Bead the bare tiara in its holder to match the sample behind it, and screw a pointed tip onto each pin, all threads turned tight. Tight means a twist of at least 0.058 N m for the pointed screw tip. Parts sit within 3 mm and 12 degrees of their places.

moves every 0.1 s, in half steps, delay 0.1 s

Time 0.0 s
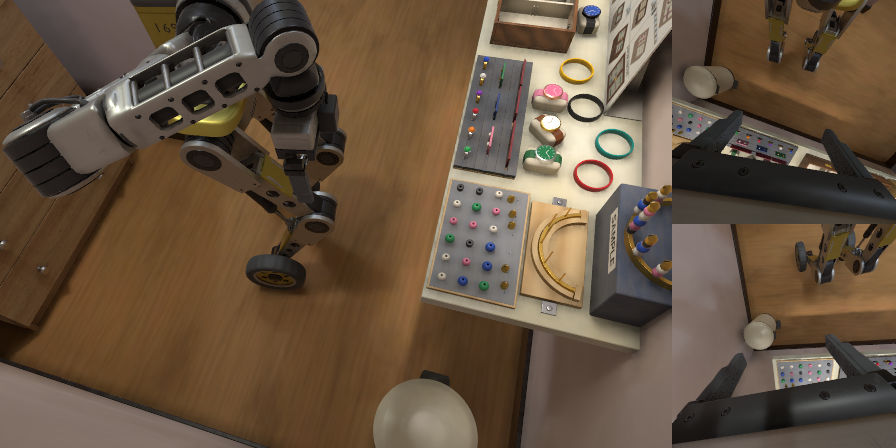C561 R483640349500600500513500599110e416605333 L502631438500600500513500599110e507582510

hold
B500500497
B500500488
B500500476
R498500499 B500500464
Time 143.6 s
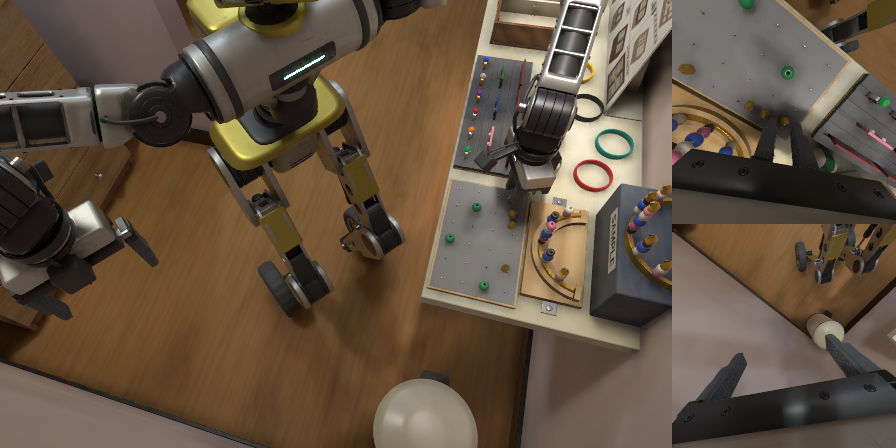C561 R419640306500600500583500556110e362605345 L569697366500600500494500600020e591622431

L500500500
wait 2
L502510501
L502520501
L500524500
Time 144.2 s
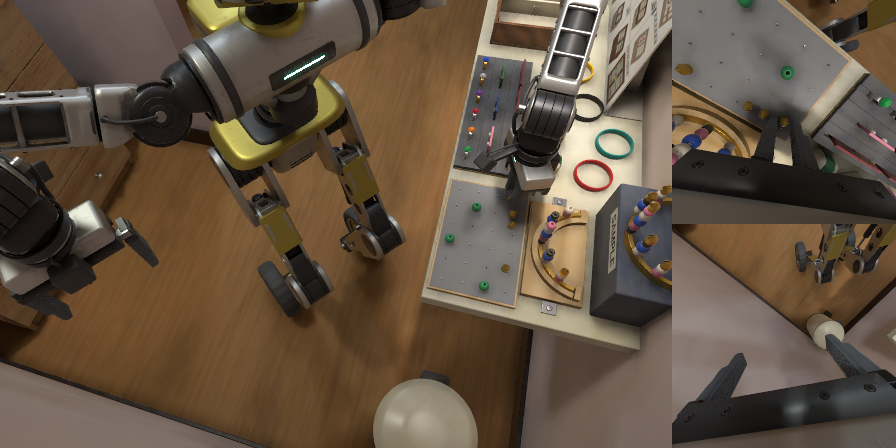C561 R419640306500600500583500556110e362605345 L569698366500600500494500600020e591622431

L500520500
L500512500
hold
hold
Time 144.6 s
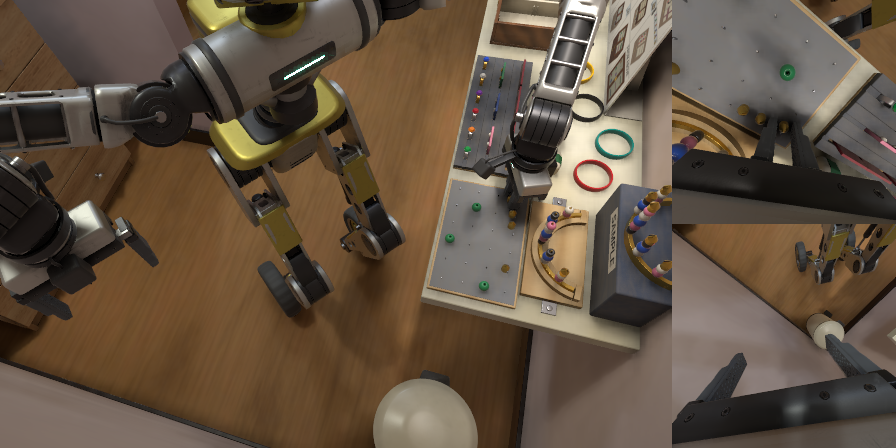C561 R419640306500600500583500556110e362605345 L569703366500600500494500600020e592624430

L500500500500498500489
hold
L500500500500500500500
hold
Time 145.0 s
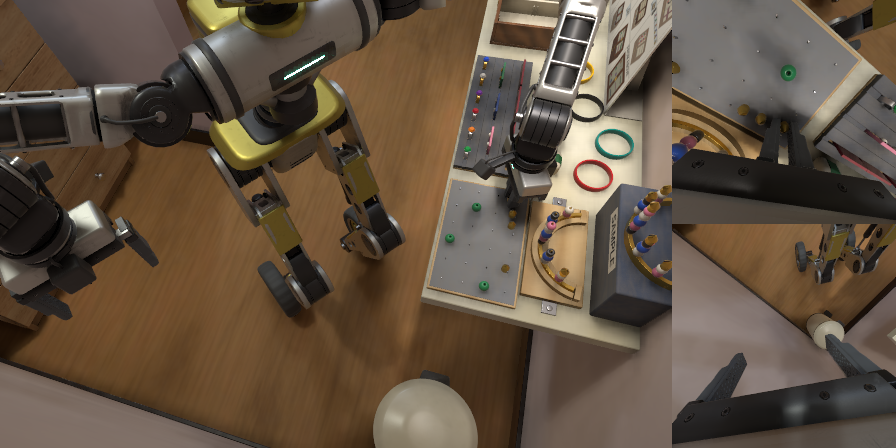C561 R419640306500600500583500556110e362605345 L569703366500600500494500600012e592624430

hold
L500500500500500500496
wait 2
L500486500500494500500
L501474498500486500500
L512470492500470500500
L525472487500452500500
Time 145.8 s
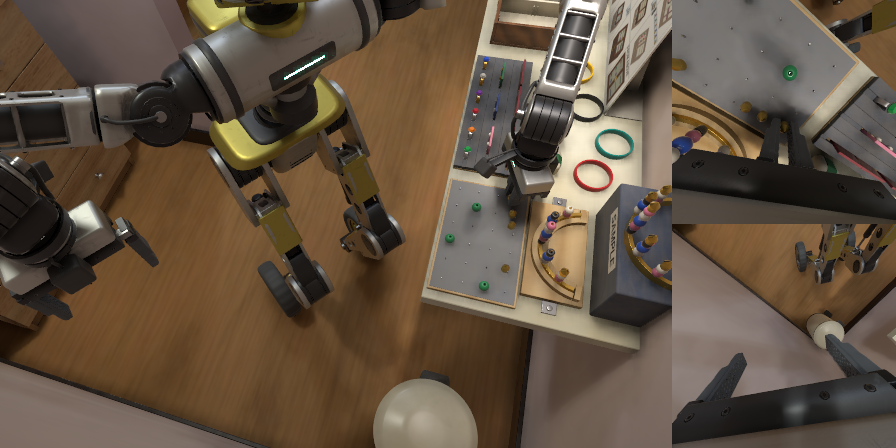C561 R419640306500600500583500556110e362605345 L569700366500600500489500599012e592623431

L537470479500426500500e498486495
L548466474500404500500e496478490
L551466471500394500500
L551468471500392500500
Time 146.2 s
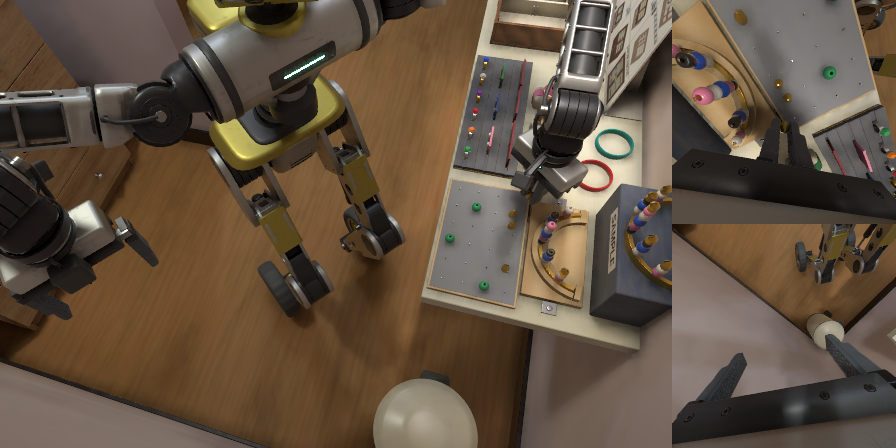C561 R419640306500600500583500556110e362605345 L576693362500600500441500581012e591620430

L551470471500400500500
L549472471500416500500
L537478479501446498500
L522488488501476498500
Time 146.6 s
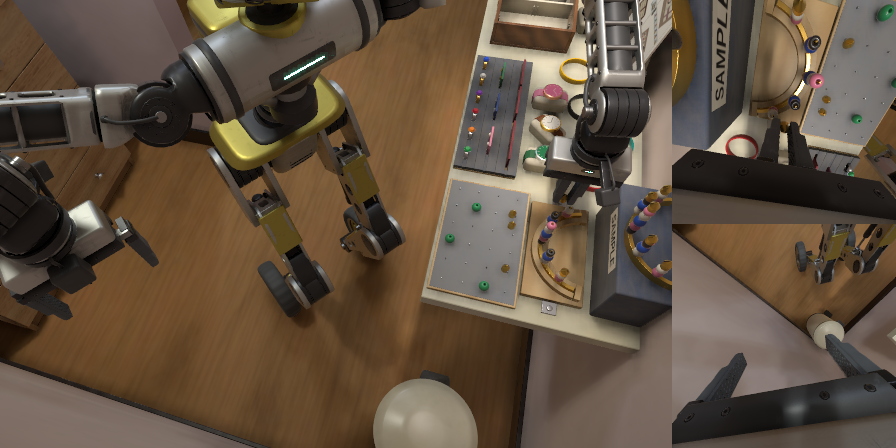C561 R419640306500600500583500556110e362605345 L588686355499600500401499517012e590618425

L509496495498492499500
L503500499
L500500500500500500500
L500500500
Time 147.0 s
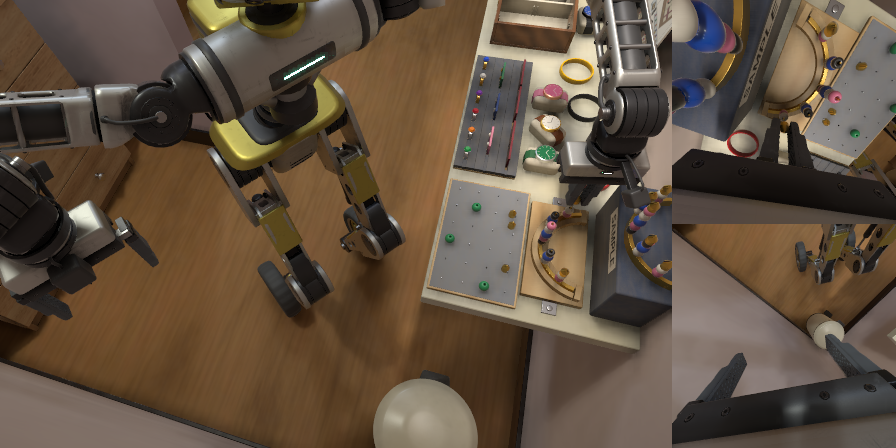C561 R419640306500600500583500556110e362605345 L590685354500600499401500510012e590618425

hold
hold
hold
L499510502
L499518502
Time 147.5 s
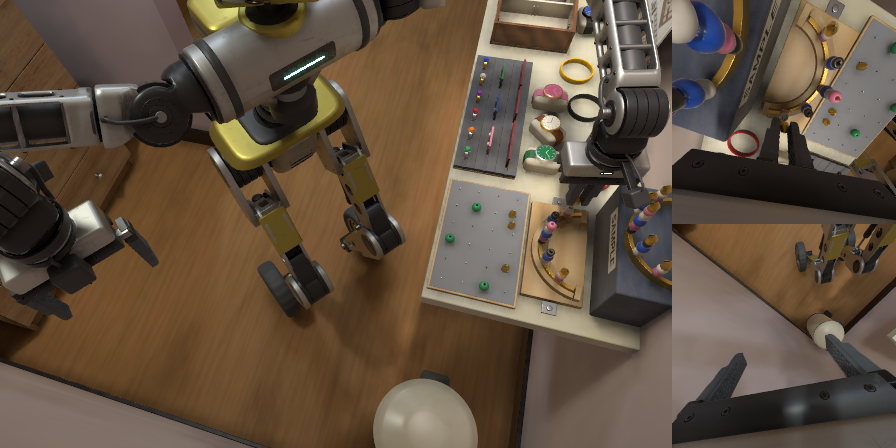C561 R419640306500600500583500556110e362605345 L590685354500600500401500511012e590618425

L501524503
L500524500e500502496
L500520500
L501510498500508500500
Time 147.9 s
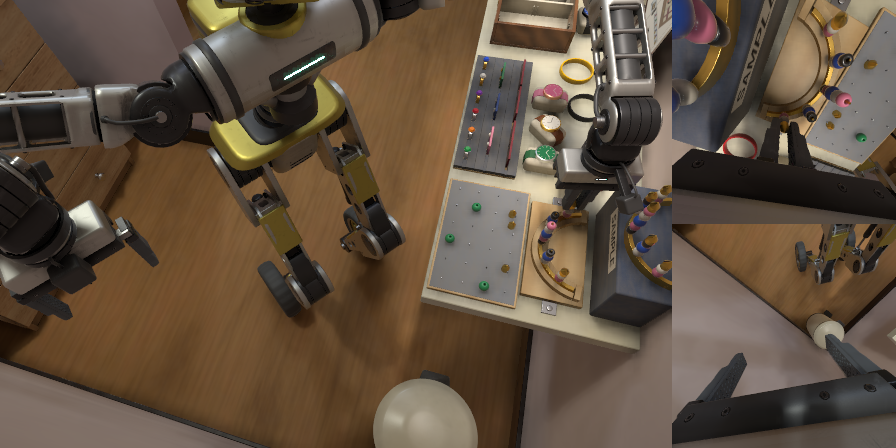C561 R419640306500600500583500556110e362605345 L590690354500600500401500511012e590619425

L500506500500544500500
L500502500500584500500
L500502500500606500500
L500502500500610500500e501504503
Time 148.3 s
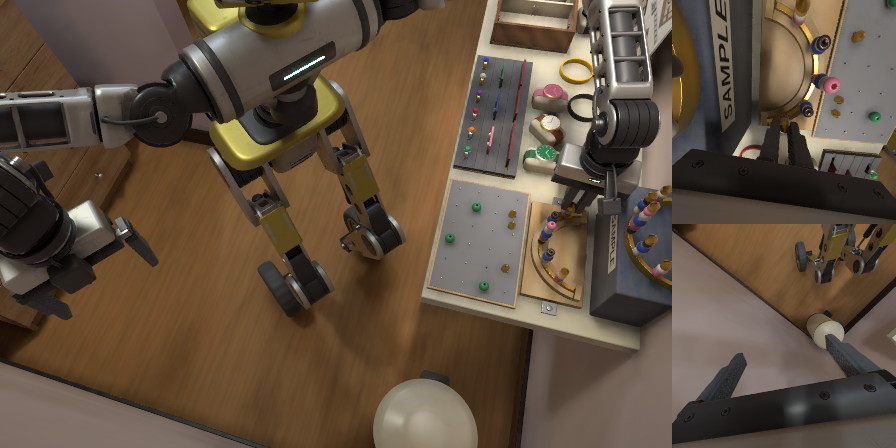C561 R419640306500600500583500556110e362605345 L590691354500600500413500549012e590620424

L500502500500610500500
L500502500500610500500
L500502500500610500500
L499502502500608500500e501504498
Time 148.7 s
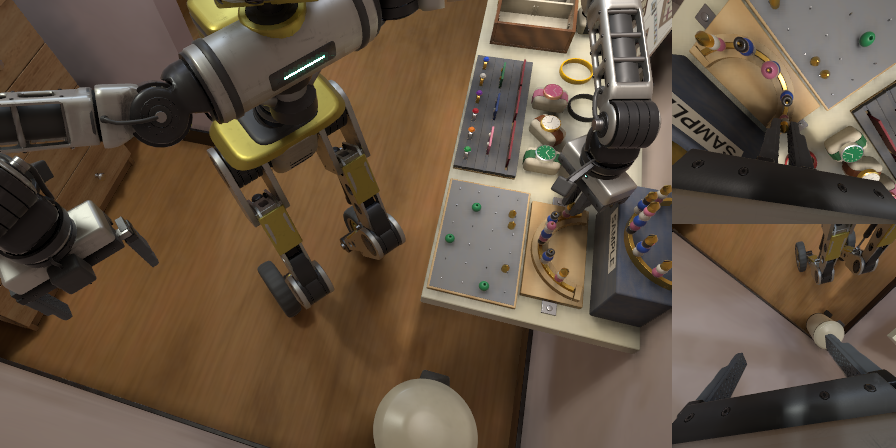C561 R419640306500600500583500556110e362605345 L590691354500600500485500599012e591622425

L499502502500608500500
L500502500500610500500
L500502500500610500500e500502500
L499502502500608500500
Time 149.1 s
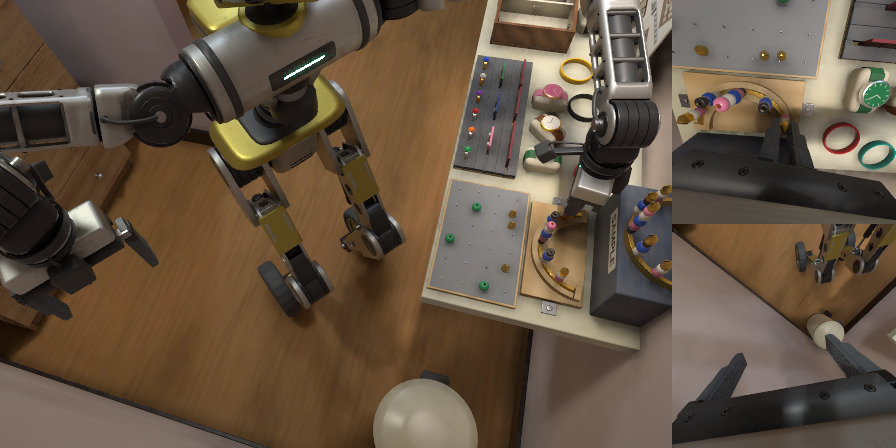C561 R419640306500600500583500556110e362605345 L590691354500600500552500585012e591622425

L499502502500608500500
L499502502500602500500
L499502502500566500500
hold
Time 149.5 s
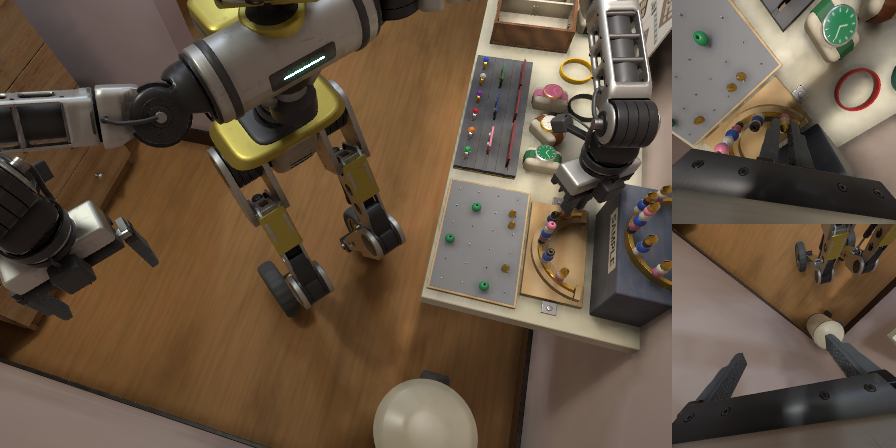C561 R419640305500600500583500556110e362605345 L590691354500600499596500527012e591623425

hold
hold
L502502501502500501510
L500502500502500501507
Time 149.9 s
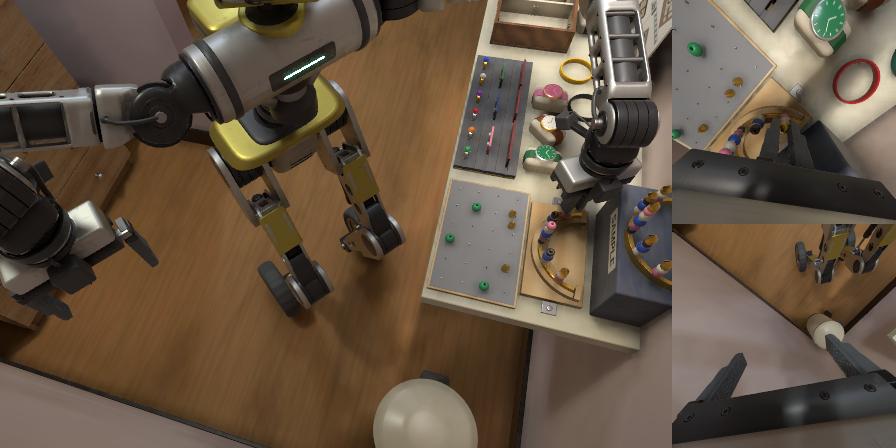C561 R419640305500600500583500556110e362605345 L590691354500600499597500523015e591624425

hold
L500498500
L500498500500476500500
L500498500500432500500e499492497
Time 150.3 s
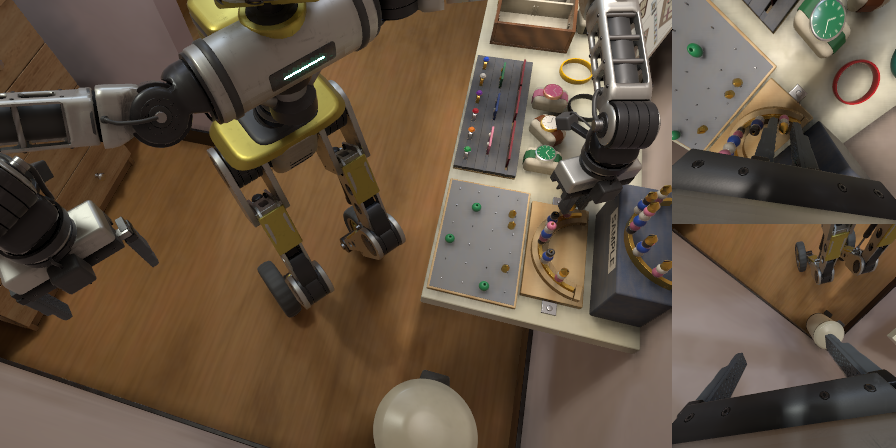C561 R419640306500600500583500556110e362605345 L590691354500600500597500524019e591624425

L501500498500402500500
L500500500500392500500
L500500500500392500500
L500500500500392500500e498490499
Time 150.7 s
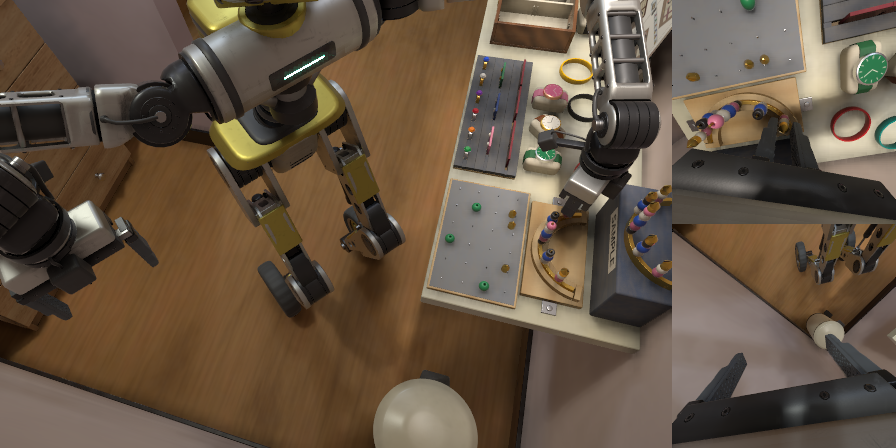C561 R419640305500600500583500556110e362605345 L590691354500600500559500581019e591623425

L500500500500390500500
L500500500500390500500
L500500500500392500500
L500500500500392500500e499494497
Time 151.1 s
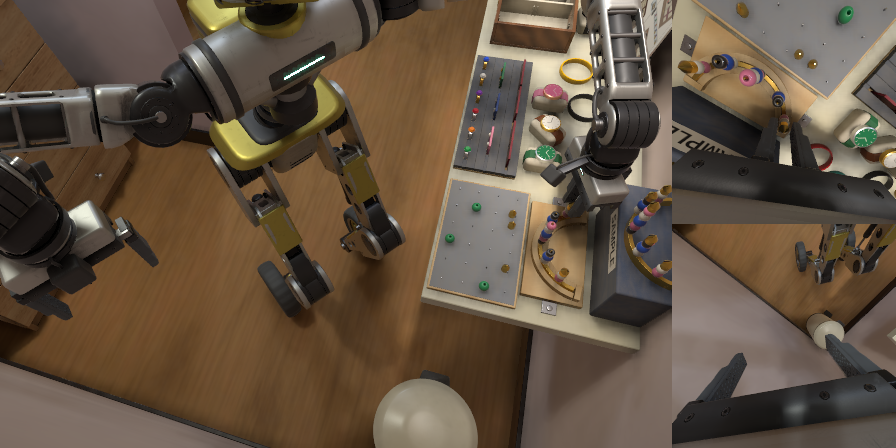C561 R419640306500600500583500556110e362605345 L590691354500600500483500598019e591621425

L500500500500390500500
L500500500500390500500
L500500500500392500500e498492499
L500500500500392500500
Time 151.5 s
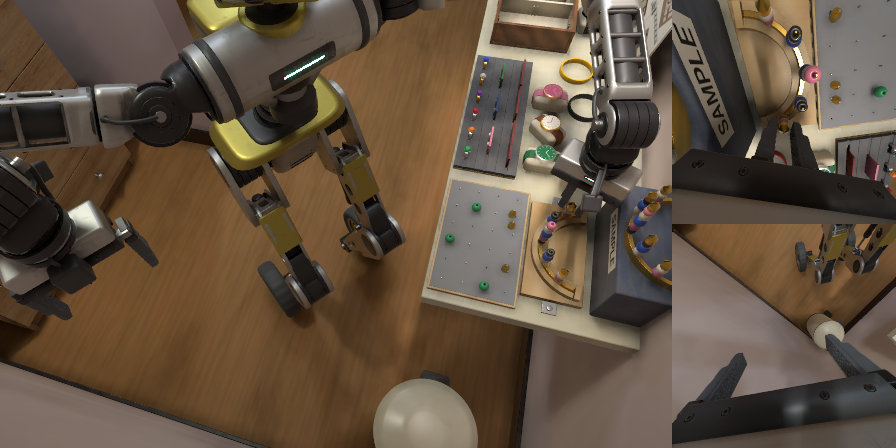C561 R419640306500600500583500556110e362605345 L590691354500600500417500556019e591621424

L500500500500414500490
L500500500500456500500
hold
L500500500500500500496
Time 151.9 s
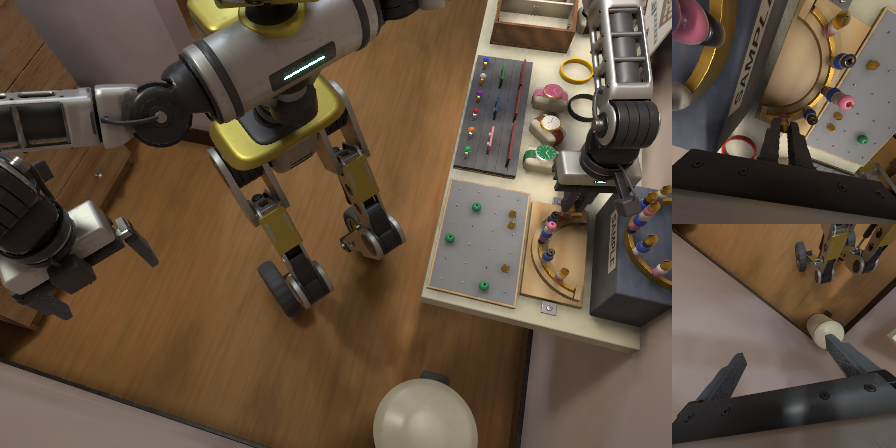C561 R419640306500600500583500556110e362605345 L590691354500600500401500510012e590620424

L500500500500526500500
L500500500500568500500
L500500500500598500500e500500500
L500500500500606500500
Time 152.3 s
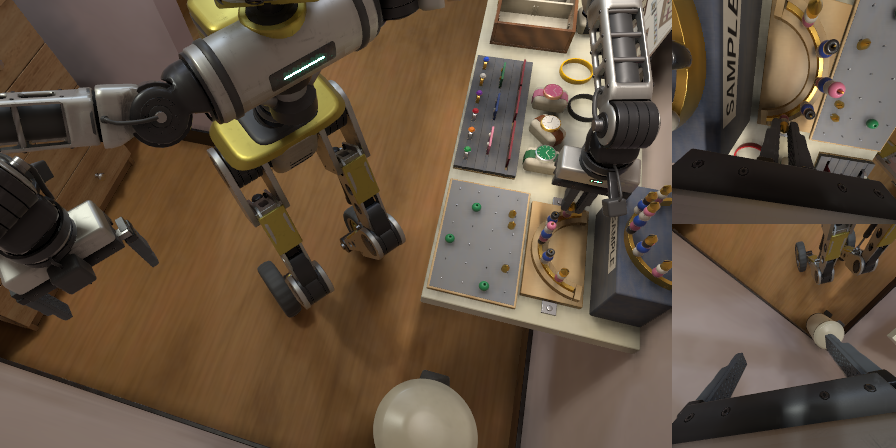C561 R419640306500600500583500556110e362605345 L590691354500600500409500541012e591620424

L500500500500608500500
L500500500500610500500
L500500500500610500500
L500500500500608500500e500500500
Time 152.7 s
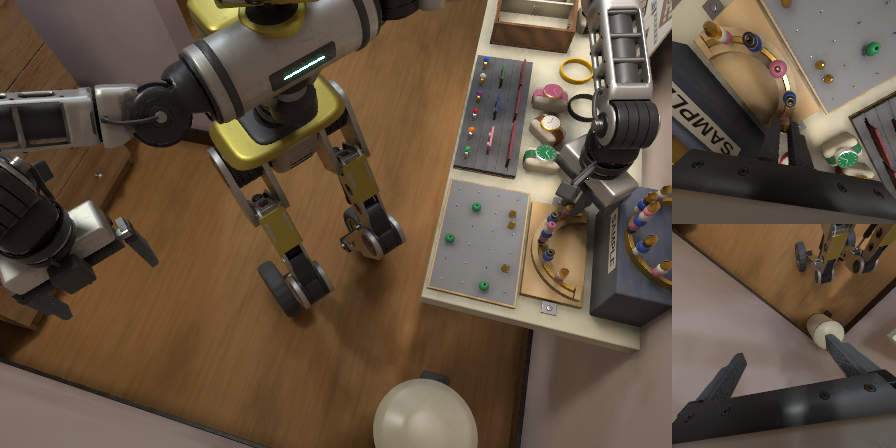C561 R419640306500600500583500556110e362605345 L590691354500600500466500594012e591621424

L500500500500608500500
L500500500500610500500
L500500500500610500500
L500500500500608500500
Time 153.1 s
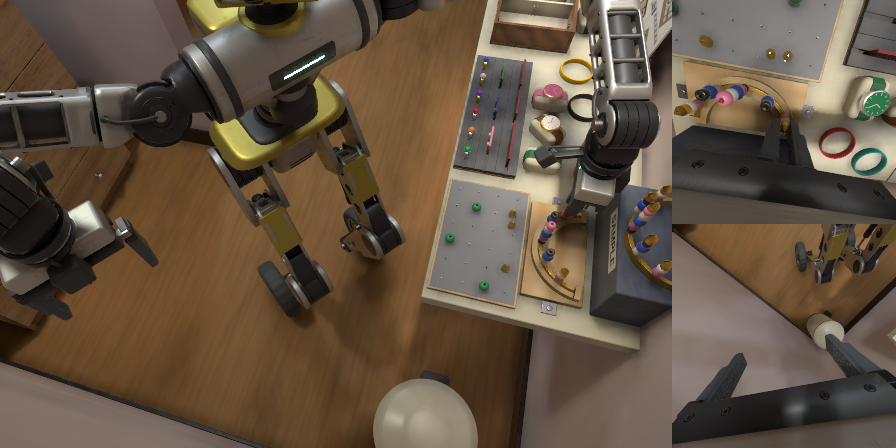C561 R419640305500600500583500556110e362605345 L590691354500600500544500590012e591622425

L500500500500608500500e500500500
L500500500500608500500
L500500500500586500500
L500500500500544500500
